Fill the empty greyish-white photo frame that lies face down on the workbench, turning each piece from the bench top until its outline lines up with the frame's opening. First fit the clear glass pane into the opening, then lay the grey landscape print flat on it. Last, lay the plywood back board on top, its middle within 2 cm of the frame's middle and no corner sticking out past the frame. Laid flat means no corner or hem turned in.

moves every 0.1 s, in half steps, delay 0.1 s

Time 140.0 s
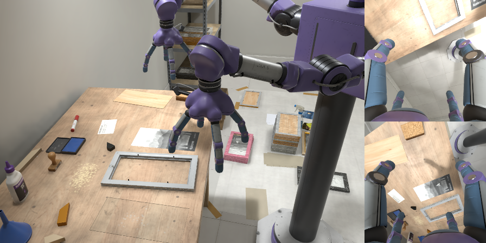C533 R480642587500600500517500402195t500390679i609500679m500609679r391500679 L514641437500600500483500598195t500610679i610500679m500390679r390500679

hold
Rt500509504i495500502m500495502r505500502
Rt500544512i477502509m500477509r523501509
Rt500583508i450504512m499450512r550502512
Rt500607487i440505509m499440509r560503509
Rt500590472i445503502m499445502r555503502
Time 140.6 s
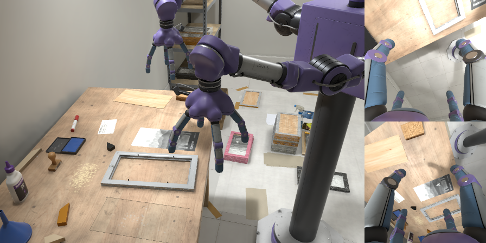C533 R480642587500600500517500402104t500454691i577503690m500577690r423501690 L514641437500600500483500598195t500610679i610500679m500390679r390500679

Rt500551475i468502499m500468499r532502499
Ri491501500m500492500r508501500
Rt500506495i499500499m500499499r501500499
Rt500495503i494498490m500493490r506498490
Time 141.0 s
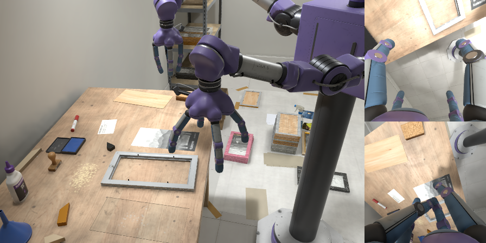C533 R480642587500600500517500402000t500524664i539506691m499539691r461504691 L514641437500600500483500598195t500610679i610500679m500390679r390500679

Rt500491506i490496469m501485468r510497469
Rt500478514i498495449m501496450r502497449
Ri506497455m501503456r494498455
Rt500482512m501496466r495499475
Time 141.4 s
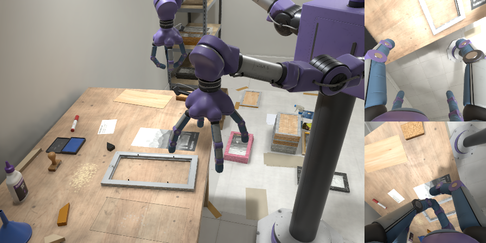C533 R480642587500600500517500402000t500513671i526501649m500530655r473501649 L514641437500600500483500598195t500610679i610500679m500390679r390500679

Rt500492504i505500495m500505492r495500495
Rt500496502i503500497m500504496r497500497
Rm500503496
Rt500487505
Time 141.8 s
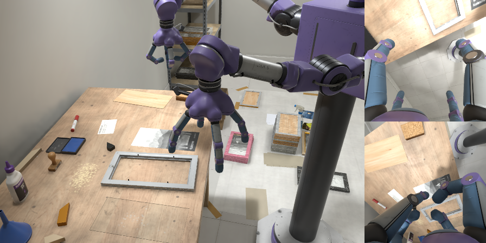C533 R480642587500600500517500402014t500500678i534500634m500533635r467500634 L514641437500600500483500598195t500610679i610500679m500390679r390500679

Rt500487505
Rt500486504
Rt500489502
Rt500482504
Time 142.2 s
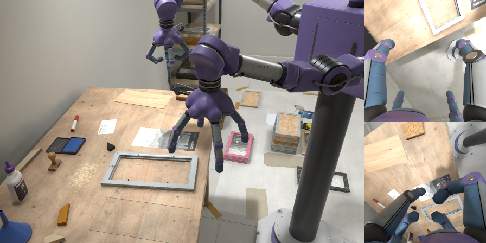C533 R480642587500600500517500402029t500485683i535500632m500534632r466500632 L514641437500600500483500598195t500610679i610500679m500390679r390500679

Rt500478505
Rt500475505
Rt500475503
Rt500475502
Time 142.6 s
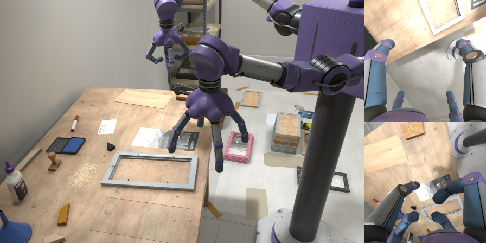C533 R480642587500600500517500402057t500458689i535500632m500534632r466500632 L514641437500600500483500598195t500610679i610500679m500390679r390500679

Rt500476500
Rt500476498
Rt500477497
Rt500477496
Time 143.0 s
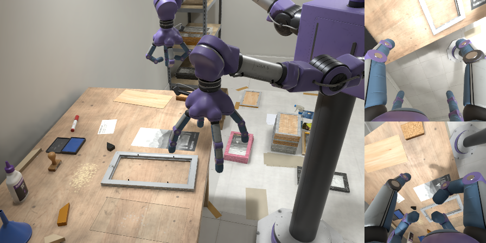C533 R480642587500600500517500402088t500426689i535500632m500534632r466500632 L514641437500600500483500598195t500610679i610500679m500390679r390500679

R498502498496498499500t500477494 L503500494
R490506488482490499500t500478493 L511502474500496500500
R482512476466482498500t500479492 L519504451498492500500
R476516467454474497500 L527504430498488498500
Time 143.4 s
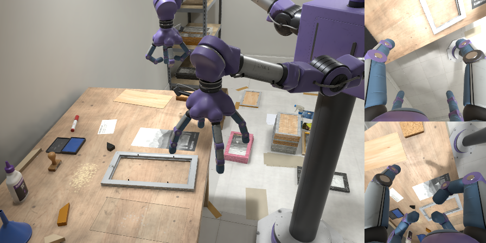C533 R479643585501600491522491403118t500397682i535500632m500534632r466500632 L516641433500600500481500598195t500610679i610500679m500390679r390500679

R471516458445470500500 L531504420498488498500
R468514455440472505500 L536502415498486500500
R466512453441474511500t500497499 L539504420498486500500
R464512453443476514500t500495499 L541504424498488498500
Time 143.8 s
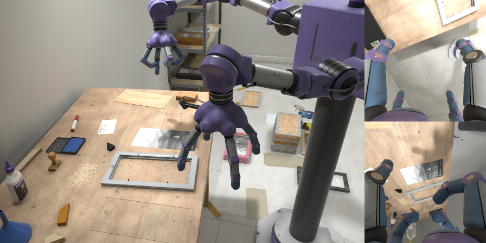C533 R473646575505589454541456420128t500387677i535500632m500534632r466500632 L522642417501600499471502596195t500610679i610500679m500390679r390500679

R466510451444480516500t500495499 L538502426498488498500
R466508453448486519500 L537500432498488500500
R465504457452490519500 L536502438498490500500
R466504455453492522500 L540504436498490498500
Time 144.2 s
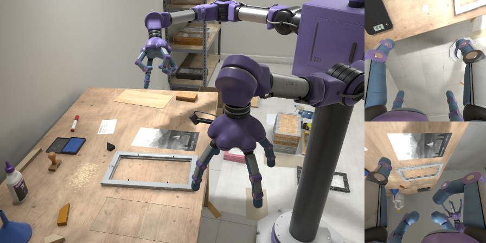C533 R466647565503566425558437448134t500381676i535500632m500534632r466500632 L530642402502600498463503593195t500610679i610500679m500390679r390500679

R463506446446496527500 L543500433498488498500
R461506438443500530500 L550500428498486500500
R458504431443506532500 L554502427498486500500
R457502423443510532500 L554502427498488498500
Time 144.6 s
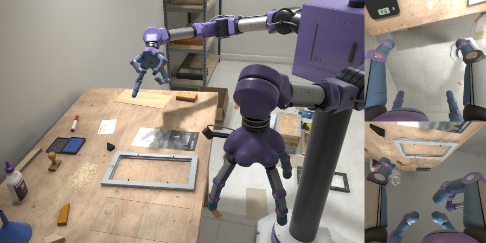C533 R458646552496533406572436475134t500381676i535500632m500534632r466500632 L540643387503600497455504589195t500610679i610500679m500390679r390500679

R459500417445518530500 L554500431498488498500
R462496411448524529500 L553498437498488500500
R465490404450530525500 L547502446498488500500
R466484398454534520500 L539500456498490498500
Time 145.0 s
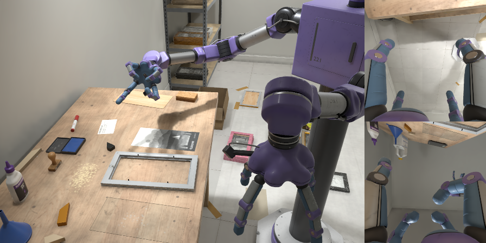C533 R449644534481493402584447488134t500381676i535500632m500534632r466500632 L551643373504600497447505585195t500610679i610500679m500390679r390500679

R472474391459538515500 L523498474
R476466388464540508500
R481456386469542500500
R484442389473544493500
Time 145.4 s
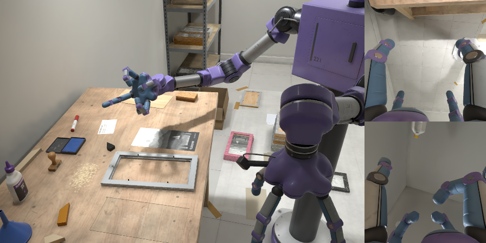C533 R442637512460464416585451480134t500381676i535500632m500534632r466500632 L555643368505600497445506583195t500610679i610500679m500390679r390500679

R489428394476544487500
R494422411483544481500
R498426435488540475500
R501440462495534475500
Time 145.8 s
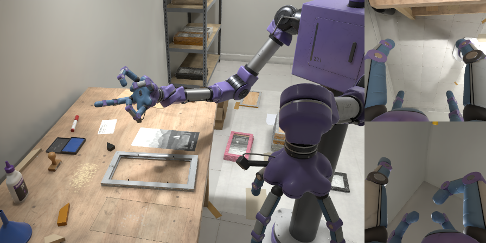C533 R439622492433458438571440464134t500381676i535500632m500534632r466500632 L555643368505600496445506583195t500610679i610500679m500390679r390500679

R500456478498526477500
R501464484502522476500
R501470492509526473500
R505482497518528469500
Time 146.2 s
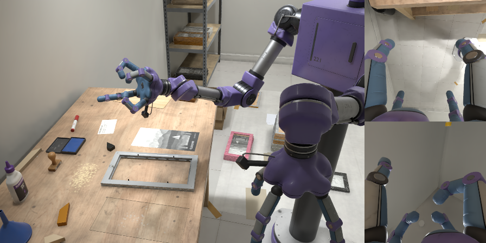C533 R438614488417471453552429453134t500381676i535500632m500534632r466500632 L555643368505600496445506583195t500610679i610500679m500390679r390500679

R506504501529526465500
R507524503539522465500
R508544500551514467500
R509558496557506468500
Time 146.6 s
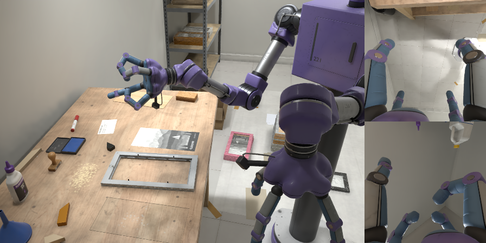C533 R440617488406501465525433430134t500381676i535500632m500534632r466500632 L555643368505600496445506583195t500610679i610500679m500390679r390500679

R510566492560498473500
R510572490562490475500
R512574488561484477500
R513574484559480478500
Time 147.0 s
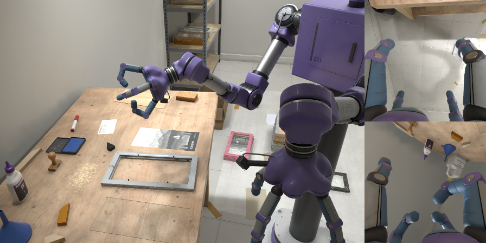C533 R442632486411534470518466408134t500381676i535500632m500534632r466500632 L555643368505600496445506583195t500610679i610500679m500390679r390500679

R515574485559476480500
R517574485556472482500
R519572485554468482500
R519572485552464481500
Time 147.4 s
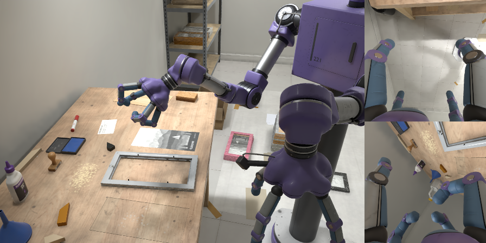C533 R446649483422557474534502406134t500381676i535500632m500534632r466500632 L555643368505600496445506583195t500610679i610500679m500390679r390500679

R521568486550460483500
R523570488548458485500
R524568490546456484500
R526566491544454484500
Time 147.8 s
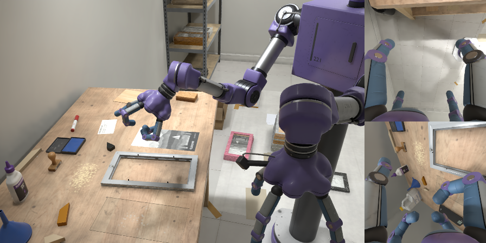C533 R451664480437574477561528426134t500381676i535500632m500534632r466500632 L555643368505600496445506583195t500610679i610500679m500390679r390500679

R528564491542452483500
R530562493540450483500
R531560496536448482500
R533560496534448482500
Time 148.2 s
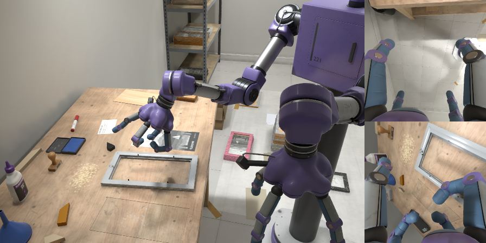C533 R458678479454587482585537463134t500381676i535500632m500534632r466500632 L555643368505600496445506583195t500610679i610500679m500390679r390500679

R533556498532446482500
R535554498530444481500
R536554503526444480500
R538550503524444480500
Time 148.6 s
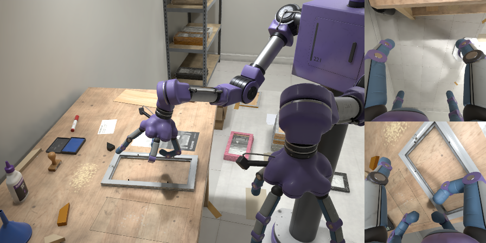C533 R466690479473596489596528508134t500381676i535500632m500534632r466500632 L555643368505600496445506583195t500610679i610500679m500390679r390500679

R540548505520442479500
R540544505518442479500
R535538507514450480500
R529528506511460484500
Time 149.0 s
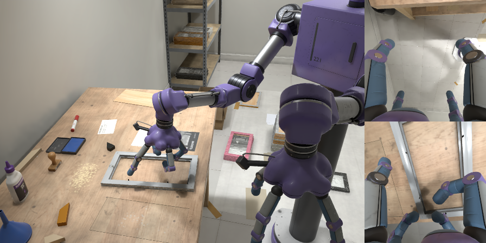C533 R474700480491599495586510550134t500381676i535500632m500534632r466500632 L555643368505600496445506583195t500610679i610500679m500390679r390500679

R515516505506476491500
R504504501501492496500
R500500500
hold
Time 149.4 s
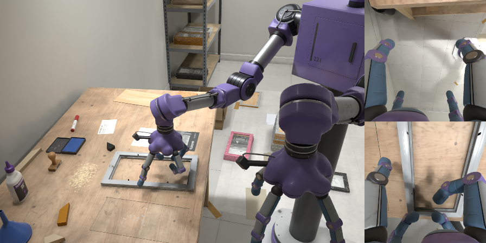C533 R478703480497600498578504562134t500381676i535500632m500534632r466500632 L555643368505600496445506583195t500610679i610500679m500390679r390500679

hold
R500512498
R503526496
R505534495
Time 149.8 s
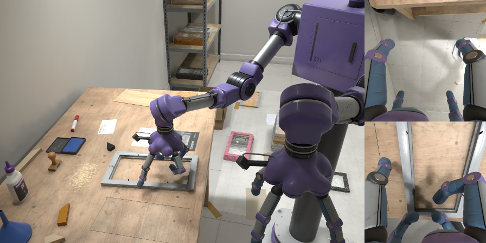C533 R478706480497600498579503562134t500381676i535500632m500534632r466500632 L555643368505600496445506583195t500610679i610500679m500390679r390500679

R505532495
R503518496
hold
R500500500
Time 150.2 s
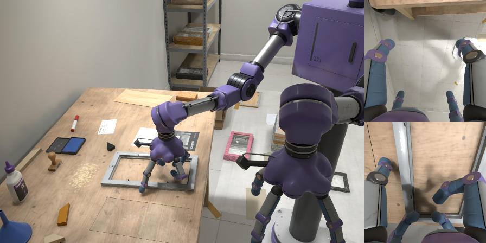C533 R478710479497600498579504562134t500381676i535500632m500534632r466500632 L555643368505600496445506583195t500610679i610500679m500390679r390500679

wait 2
R500502500
R500508500
R500510500
R500510500
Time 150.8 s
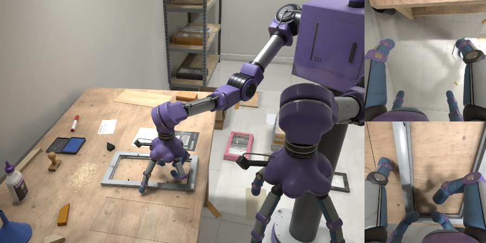C533 R479711479497600498579504562134t500381676i535500632m500534632r466500632 L555643368505600496445506583195t500610679i610500679m500390679r390500679

R500510500
R500512500
R500512500
R500510500t500499499
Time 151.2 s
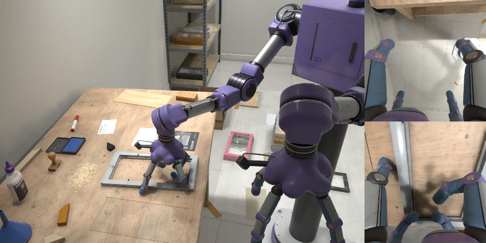C533 R478713479497600498579504562134t500381676i535500632m500534632r466500632 L555643368505600496445506583195t500610679i610500679m500390679r390500679

R500500500t500495497
Rt500492495
R500498500t500491494
Rt500501500
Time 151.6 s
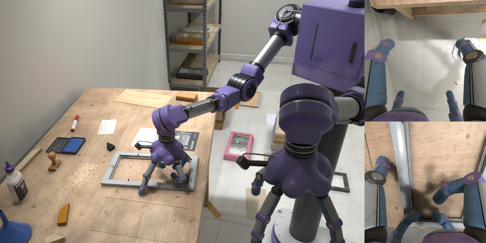C533 R478713479497600497579504562140t500375672i535500632m500534632r466500632 L555643368505600496445506583195t500610679i610500679m500390679r390500679

Rt500507504
Rt500508505
hold
R499494504
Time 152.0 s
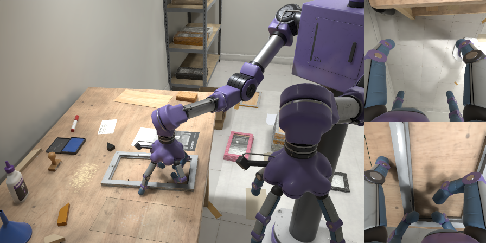C533 R478713479497600498579504562135t500380675i535500632m500534632r466500632 L555643368505600496445506583195t500610679i610500679m500390679r390500679

R500488508502500500500t500499500
R501490514t500499500
R505496519t500501500
R504500521
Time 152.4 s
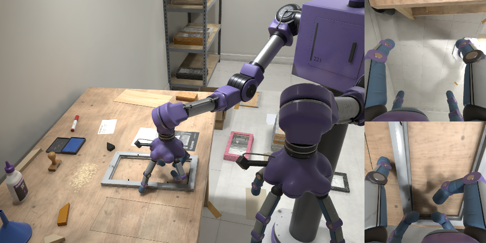C533 R479712482497600498579503562135t500379675i535500632m500534632r466500632 L555643368505600496445506583195t500610679i610500679m500390679r390500679

R502500521
R503502525t500499500
R504500531t500496499
R507500538t500494498
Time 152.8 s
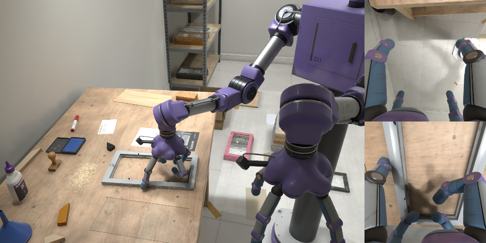C533 R480712487497600498579504562135t500379675i535500632m500534632r466500632 L555643368505600496445506583195t500610679i610500679m500390679r390500679

R506500542t500493496
R508502544t500497498
R508502544t500501499
R508500542t500505501
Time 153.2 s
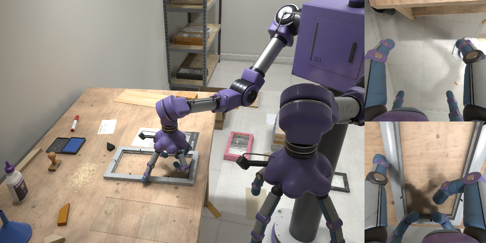C533 R481712495497600498579504562142t500372672i535500632m500534632r466500632 L555643368505600496445506583195t500610679i610500679m500390679r390500679

R506500542t500507502
R506500542t500510504
R508502542t500509505
R506502544t500510506
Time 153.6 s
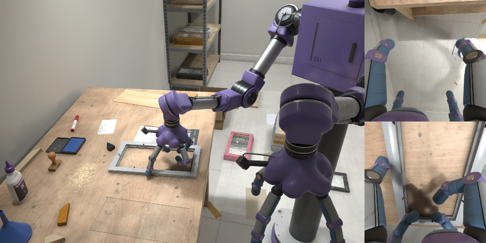C533 R483711504497600498578504562133t500381675i535500632m500534632r466500632 L555643368505600496445506583195t500610679i610500679m500390679r390500679

R506500542t500512507
R505486527
R502470511t500500501
R499460494t500487495
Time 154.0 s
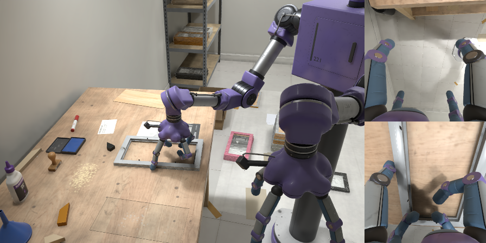C533 R484710511497600498579504562121t500393682i535500632m500534632r466500632 L555643368505600496445506583195t500610679i610500679m500390679r390500679

R498460487t500488494
R498472489t500495496
Rt500501499
Rt500500499
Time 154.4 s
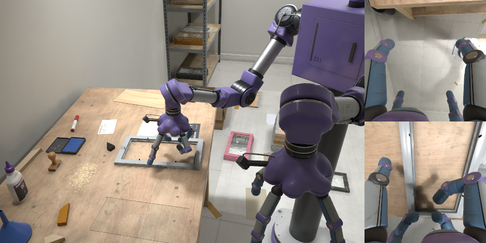C533 R484703509497600498579503562133t500382676i535500632m500534632r466500632 L555643368505600496445506583195t500610679i610500679m500390679r390500679

hold
hold
R502500478t500499500
R505500452498498500500
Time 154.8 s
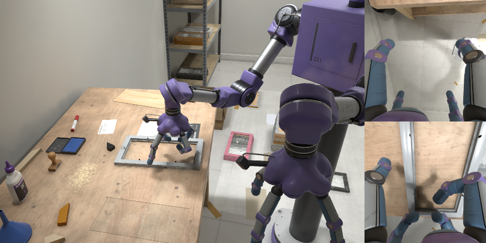C533 R484703508497600498579503562133t500381676i535500632m500534632r466500632 L555643368505600496445506583195t500610679i610500679m500390679r390500679

R509500420498496502500
R511500400497496504500
R513498388499496504500
R513498388497494504500
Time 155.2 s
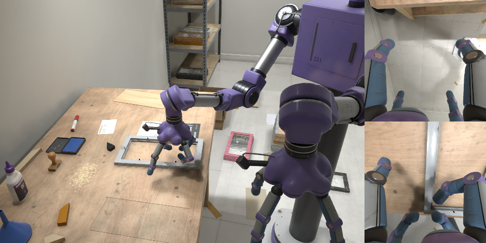C533 R486703489496600497577504564134t500381676i535500632m500534632r466500632 L555643368505600496445506583195t500610679i610500679m500390679r390500679

R511500388497494504500
R510502390497494504500
R512506394497496504500
R510512404495496505500
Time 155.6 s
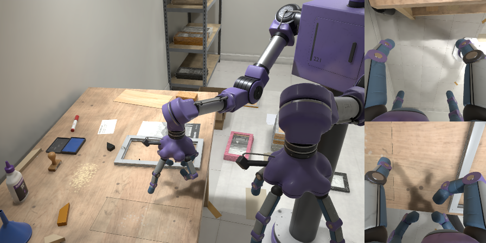C533 R488704466496600497574506567134t500381676i535500632m500534632r466500632 L555643368505600496445506583195t500610679i610500679m500390679r390500679

R507516428
R505516452497498504500
R502510476
hold
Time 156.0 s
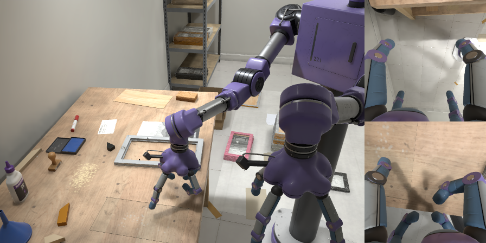C533 R489706455494600496573508568134t500381676i535500632m500534632r466500632 L555643368505600496445506583195t500610679i610500679m500390679r390500679

hold
R498500500498500500500
R498500500
hold
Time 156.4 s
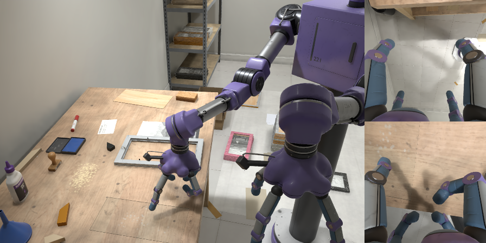C533 R489706455494600495573508568134t500381676i535500632m500534632r466500632 L555643368505600496445506583195t500610679i610500679m500390679r390500679

hold
R500516500
R500534500
R500538500
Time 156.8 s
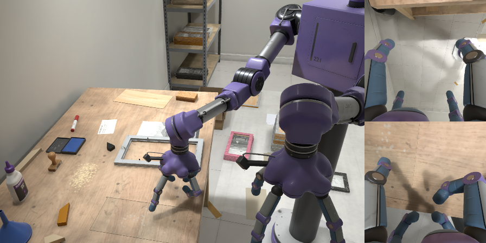C533 R489710455494600495573508568134t500381676i535500632m500534632r466500632 L555643368505600496445506583195t500610679i610500679m500390679r390500679

R500530500
R500524500
R500522500
R500520500t500499500
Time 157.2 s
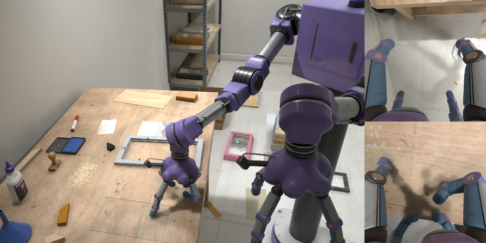C533 R488715455493600494573509568134t500381676i535500632m500534632r466500632 L555643368505600496445506583195t500610679i610500679m500390679r390500679

R502522500t500495498
R504520503t500492496
Rt500493496
Rt500498499
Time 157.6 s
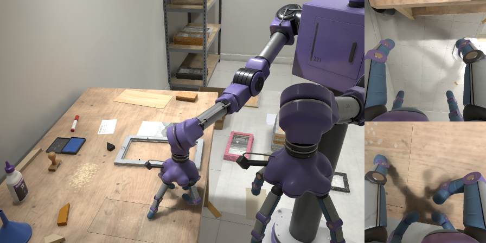C533 R488717454491599492573512567143t500372671i535500632m500534632r466500632 L555643368505600496445506583195t500610679i610500679m500390679r390500679

Rt500504502
Rt500512506
R505510505t500514506
R507516507505498495500t500519508
